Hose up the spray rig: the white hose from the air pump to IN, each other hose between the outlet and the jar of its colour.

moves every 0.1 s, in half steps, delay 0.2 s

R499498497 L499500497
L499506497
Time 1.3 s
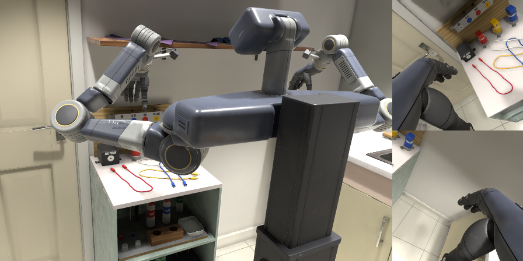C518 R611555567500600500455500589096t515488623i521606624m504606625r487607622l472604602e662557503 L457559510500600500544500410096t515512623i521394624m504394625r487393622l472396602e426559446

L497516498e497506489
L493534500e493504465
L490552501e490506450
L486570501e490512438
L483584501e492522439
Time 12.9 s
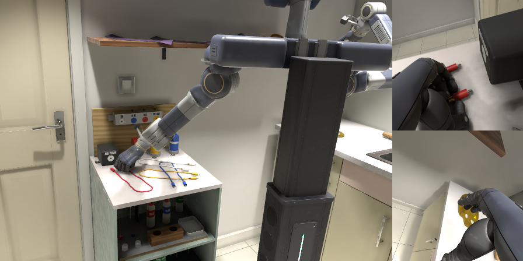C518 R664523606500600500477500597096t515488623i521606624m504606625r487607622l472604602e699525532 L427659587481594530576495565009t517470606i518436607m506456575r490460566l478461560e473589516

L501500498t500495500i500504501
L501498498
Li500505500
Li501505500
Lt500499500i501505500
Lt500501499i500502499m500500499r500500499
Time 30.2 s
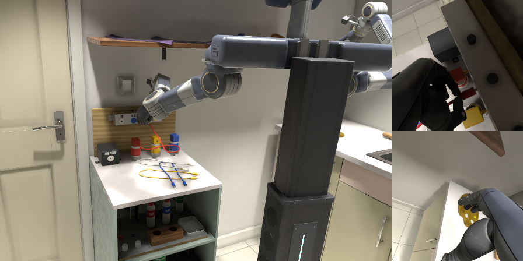C518 R664523605500600500477500597096t515488623i521606624m504606625r487607622l472604602e698525532 L448613626515590541583466544000t517464606i519447608m507457569r490460561l479461555e470567540

L486498523m500500497r500499497l500499498
hold
hold
Lm500499498r499499499l500499499
hold
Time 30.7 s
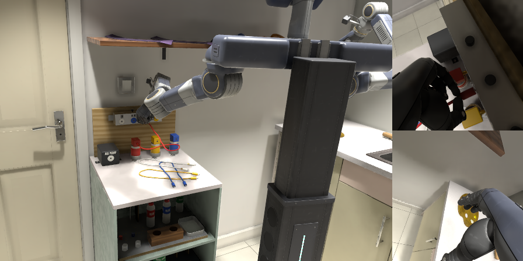C518 R664523604500600500477500597096t515488623i521606624m504606625r487607622l472604602e698525532 L447613627515590542583466544000t517464606i519447608m507457565r490459557l479460552e470567541

hold
L490498518t501489494i502511494
L494500511t500499500i500501500m500500501
L496500507t500502500i500499500
L498500506t500503500i500497500
L499500504t500505500i499496500
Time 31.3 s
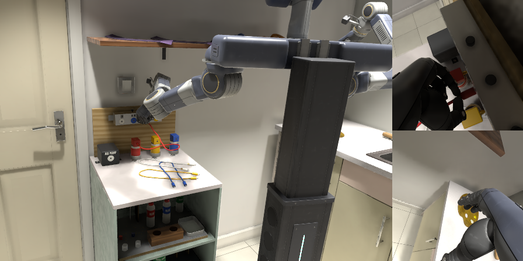C518 R664523605500600500477500597096t515488623i521606624m504606625r487607622l472604602e698525532 L447612627514589542583466544000t517464606i519446608m507456564r490459557l478459552e470568540

L497500501t500505500i499492500m500501502r500500502l500500502
L497496497t501502500i499491500m500501505r500500504l501502503
L497490491i499492501m499500506r500501503l501502505
L503484478i500498500m499500506r500501506
L508478463i500501500m500500505l500500504
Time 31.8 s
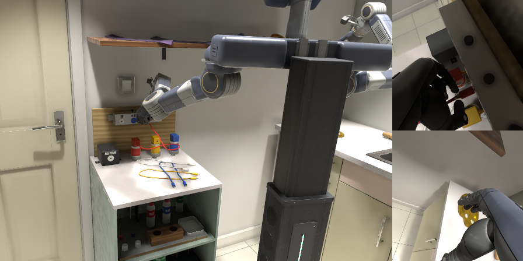C518 R664523606500600500477500597096t515488623i521606624m504606625r487607622l472604602e698525532 L448612627514589543583466543007t517469606i518437607m507457568r490459560l479460554e469568539

L516476449500502500500i500502500m500500502r500500504e481512460
L528480439499506502500m500500502l500500502e482518452
L536488440502516507500e488528446
L542494446503528511500r500500501e491532441
L548498454505538516500e495532437
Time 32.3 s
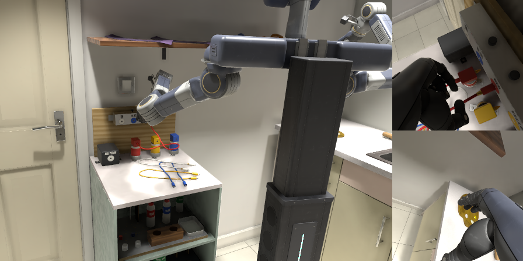C518 R664523606500600500477500597096t515488623i521606624m504606625r487607622l472604602e699525532 L452607615514589542585467540006t518468606i518437608m506457573r490460565l478461559e465573527

L550500461509546519500e496530434
L549502469511552518500e499528430
L548506473510554516500e501524431
L543510482507556511500e499514437
L536514492504558508500e497506449
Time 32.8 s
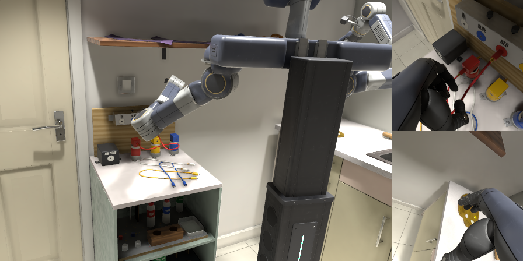C518 R664523606500600500477500597096t515488623i521606624m504606625r487607622l472604602e699525532 L465607604517589543598481500006t518468606i518437608m506457574r490460566l478461559e464581508

L530520503498558506500e494496467
L529522509494558505500e488486484
L527524513494558505500e485480495
L527524513494558505500e484478503
L530526512496560507500e487480508
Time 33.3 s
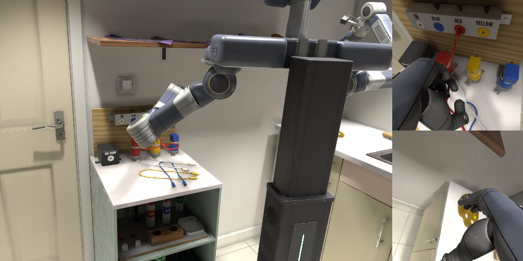C518 R664523606500600500477500597096t515488623i521606624m504606625r487607622l472604602e698525532 L476612604532590529584487448006t518468606i518437608m506457574r490460566l478461559e462579500

L531532510498560508500e488482511
L534542506500558506500
L535550501503558505500
L539560496506560502500
L539566496506558500500
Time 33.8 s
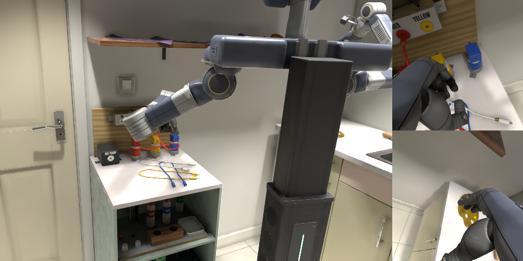C518 R664523606500600500477500597096t515488623i521606624m504606625r487607622l472604602e698525532 L485622606536593506545489411006t518468606i518437608m506457574r490460566l478461559e459576502

L535570494506552500500
L532572493506546500500e517518518
L521566494506532502500e517518518
L512558495504520501500
L506542495
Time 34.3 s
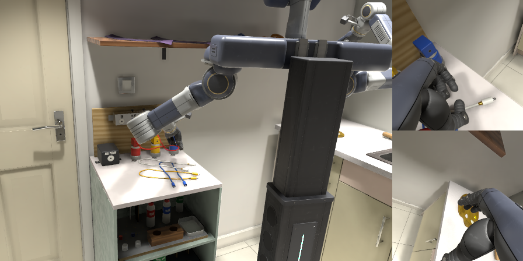C518 R663523606500600500477500597096t515488623i521606624m504606625r487607622l472604602e699525532 L494641605536593493498494400006t518468606i518437608m506457574r490460566l478461559e463581506

L501526498
L501512498500500500500
hold
hold
L509504499501498503500t500502500i500499500
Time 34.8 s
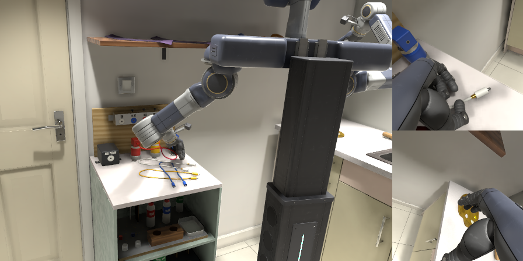C518 R664523606500600500477500597096t515488623i521606624m504606625r487607622l472604602e699525532 L495650605535593492492494400006t518468606i518437608m506457574r490460566l478461559e466584507

L521512498501496503500
L535520496501492504500i500499500
L541524496501490504500
L532526498501492503500e509510505
L518524497
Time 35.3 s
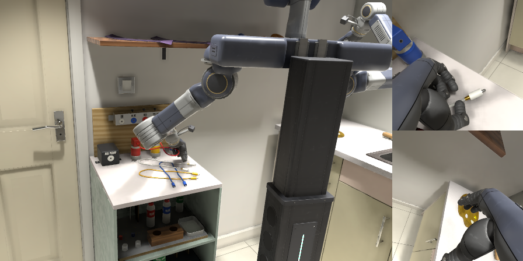C518 R664523606500600500477500597096t515488623i521606624m504606625r487607622l472604602e699525532 L501653605533594494497495400008t518470606i518436608m506457574r490460566l478461559e468586507

L505520497
L501514498
L499508497
hold
hold
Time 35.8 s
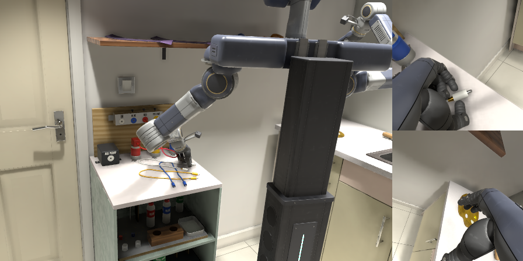C518 R664523606500600500477500597096t515488623i521606624m504606625r487607622l472604602e698525532 L504659605533594495499495400009t518470606i518436608m506457574r490460566l478461559e470588508

L501498498t500495500i500504500
L501496498
Li501505500
Li501505500
Li500502500
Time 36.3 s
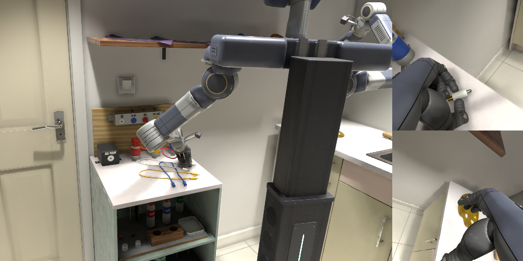C518 R664523606500600500477500597096t515488623i521606624m504606625r487607622l472604602e699525532 L504658605533594495499495400003t518466606i518440608m506457574r490460566l478461559e470588508

Lt500499498i500503498m500500499r500500499
Lt501493496i501507496m500500497r500500497l501500497
Lt501490494i502510494
Lm500500497r500500497
Lt501488495i502511495m500500497r500500497l501499497
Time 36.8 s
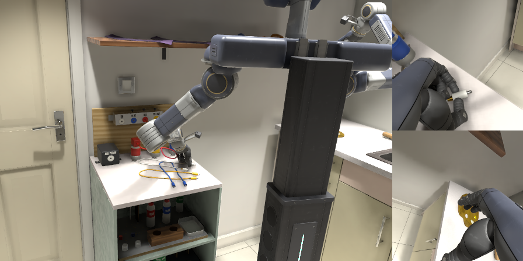C518 R664523606500600500477500597096t515488623i521606624m504606625r487607622l472604602e698525532 L504658605533594495499495400000t518465605i519443607m506457572r490460564l479461557e469588508

L499498497t501489495m500500497
L499488497m500500497r500500497l500500498
L499476496499498502500i502511494m500500497r500499497l500500498
L499460483497490501500
L501446469498482499500m500500497r500499498l500499498
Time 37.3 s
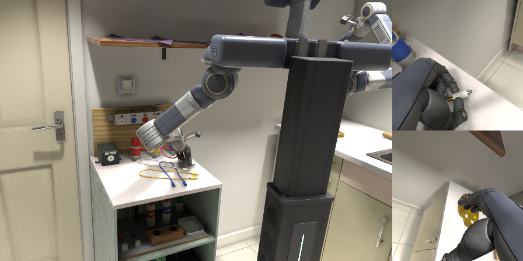C518 R664523606500600500477500597096t515488623i521606624m504606625r487607622l472604602e698525532 L504656604532595495500495400000t518465606i518443608m506457567r490460559l479460554e469587507

L502438446496472499500
L500432429494462498500
L483434421494452498500m500499499r500499499l500499499e528518410
L466438422494446498500e534514412
L444446426497444497500e534508419
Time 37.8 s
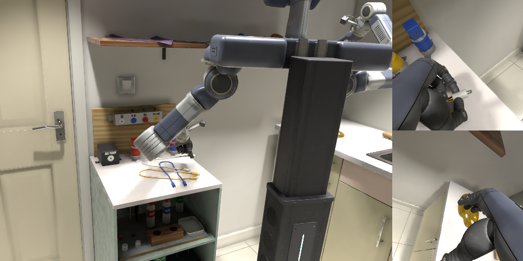C518 R664523606500600500477500597096t515488623i521606624m504606625r487607622l472604602e699525532 L503639590534594502530491405000t518465606i518443608m506456564r490459557l478459552e472590487

L425452432497444497500m500499499r499499499e517490428
L412458441497444495500e486464443
L404464453500444494500t501488494i502512493e466444454
L397472467502444492500e460440468
L393476481505442491500e472458483
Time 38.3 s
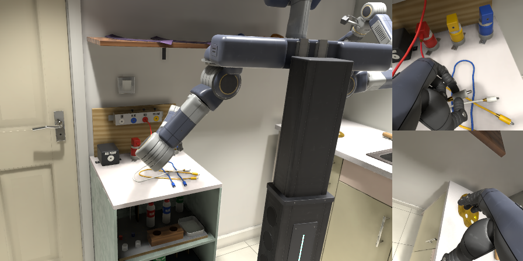C518 R664523606500600500477500597096t515488623i521606624m504606625r487607622l472604602e698525532 L483626574532593519574488434001t518465606i521443608m506455562r490458556l478458551e473584469

L389482492507442492500t503487493i495510495e494492498
L387490498507442492500e505514512
L391500501507444492500e504522526
L394512502503444490500
L400532504497444489500
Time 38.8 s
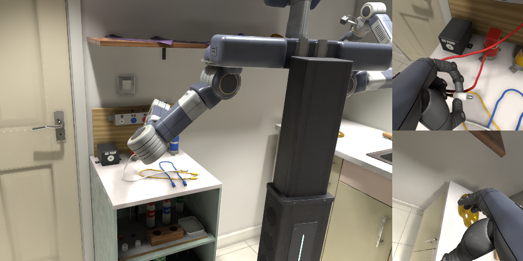C518 R664523606500600500477500597096t515488623i521606624m504606625r487607622l472604602e698525532 L452622573523589540597483481000t515465607i525445608m506455562r490458556l478458551e471582469

L406550504492446487500
L413564504490450484500
L420572506491454482500
L434572511492462485500
L448564517493474489500
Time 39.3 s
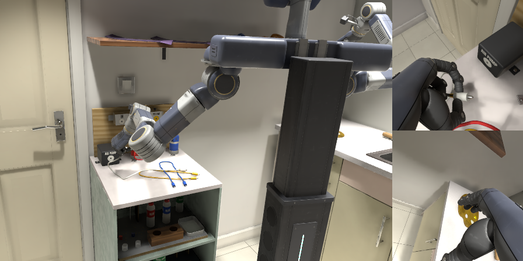C518 R663523606500600500477500597096t515488623i521606624m504606625r487607622l472604602e698525532 L426637575515589543590470530000t515465607i525445608m506455562r490458556l478458551e468585486

L464552522495484494500e486488557
L478540524e492490546
L488526517500498500500e499496531
L493516510e500498519
Le499498508
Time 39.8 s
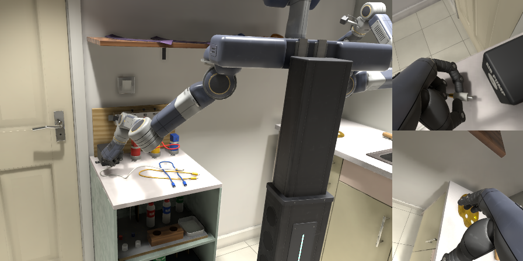C518 R663523606500600500477500597096t515488623i521606624m504606625r487607622l472604602e698525532 L417650581515590542583466543000t515465607i525445608m506455562r490458556l478458551e465584500

L500502500
hold
hold
hold
hold
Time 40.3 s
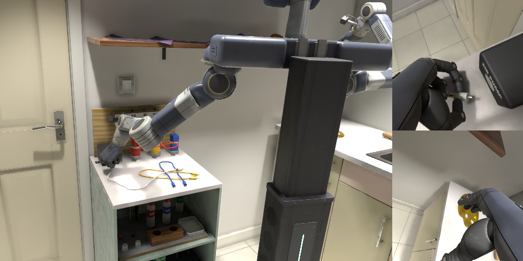C518 R663523606500600500477500597096t515488623i521606624m504606625r487607622l472604602e698525532 L416651582515590542583466544000t515465607i525445608m506455562r490458556l478458551e465583501

hold
L503498499
hold
hold
hold
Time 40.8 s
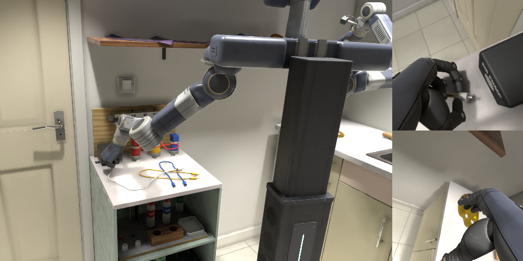C518 R663523606500600500477500597096t515488623i521606624m504606625r487607622l472604602e698525532 L417651582515590542583466543000t515465607i525445608m506455562r490458556l478458551e465584501

hold
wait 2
L502504492498496508500
L506510487495490517500
L512518483490486526500
L512520481485484533500
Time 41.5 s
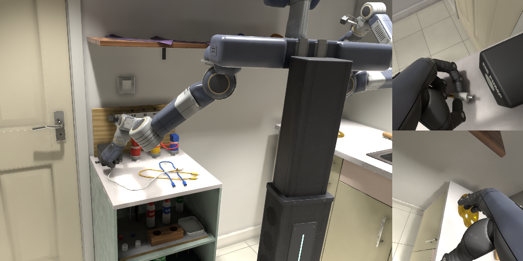C518 R663523606500600500477500597096t515488623i521606624m504606625r487607622l472604602e698525532 L417652581510591541584470546000t515465607i525445608m506455562r490458556l478458551e466585501

L511520485487486527500
L507518490490490518500
L502516492495494509500
L501510496499498504500
hold
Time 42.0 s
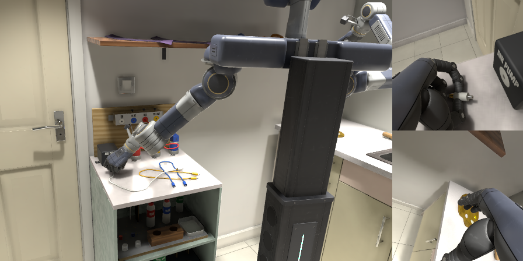C518 R664523606500600500477500597096t515488623i521606624m504606625r487607622l472604602e699525532 L418657577485594531582494557000t515465607i525445608m506455562r490458556l478458551e470588504

hold
hold
Lt502493496i496508495
L499500497t499500500i500501500
Lt500502500i501499500
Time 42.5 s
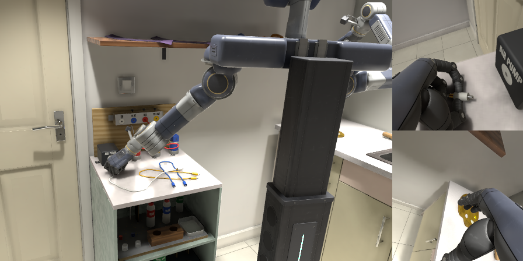C518 R664523606500600500477500597096t515488623i521606624m504606625r487607622l472604602e698525532 L418658577484594531581495558000t515465607i525445608m506455562r490458556l478458551e470588504

Lt501503500i502497500
Lt501504500i502496500
Lt501506500i500492500m500501503r500501502l500501501
Lt502502500i496493500m500501506r501503503l500501503
Li493496500r500501506
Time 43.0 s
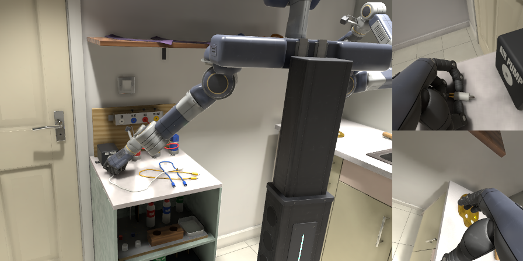C518 R663523606500600500477500597096t515488623i521606624m504606625r487607622l472604602e699525532 L418658577484594531581495558008t515471607i527440608m506455563r490458557l478459551e470588504

Li493499500m500500506r500501504l501501505
Li496500500m500500506
Lr500500502l500500503
Li499500500r500500502l500500502
Lm500500501r500500502
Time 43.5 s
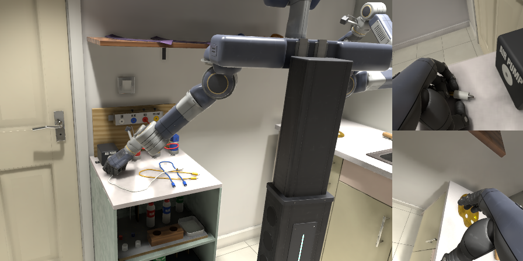C518 R663523606500600500477500597096t515488623i521606624m504606625r487607622l472604602e698525532 L418658577484594531581495558010t517471607i519436608m506456573r490460562l478460557e470588504

Lr500500502
L501498498r500500502l501500501
L501494498500510500500e493494487
L499490497500524500500l500501501e491494470
L497482497502540501500e490494451
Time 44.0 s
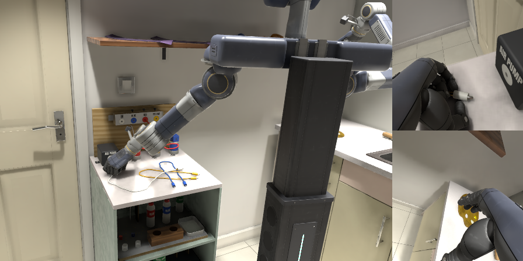C518 R663523606500600500477500597096t515488623i521606624m504606625r487607622l472604602e698525532 L418658577485594531583495555010t517471607i518436608m506456574r490460566l479460559e469588503

L495476496502552501500e490490440
L495476496502556501500e489484442
L496480499502552501500e488480450
L498494499502536501500e491484470
L500510500503520499500
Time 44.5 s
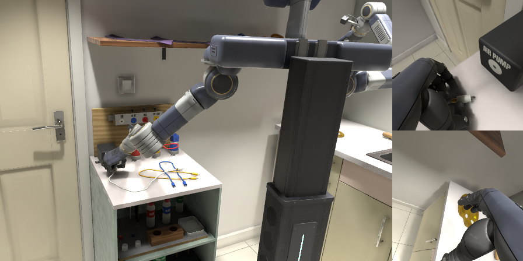C518 R663523606500600500477500597096t515488623i521606624m504606625r487607622l472604602e698525532 L418653577500593536599495513010t517471607i518436608m506456574r490460566l478461560e466585488

L500520500501510498500
L499524497
L501522498
L501516498
L501508498
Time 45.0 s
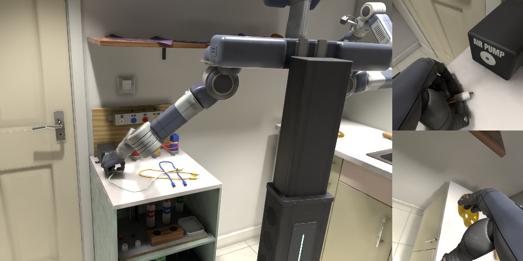C518 R663523606500600500477500597096t515488623i521606624m504606625r487607622l472604602e698525532 L418658577504593536600494503010t517471607i518436608m506456574r490460566l478461560e467585488

hold
Li499500500
hold
Lt501496499i500503500
L501500496t500495499i500504500
L501498496i500504501
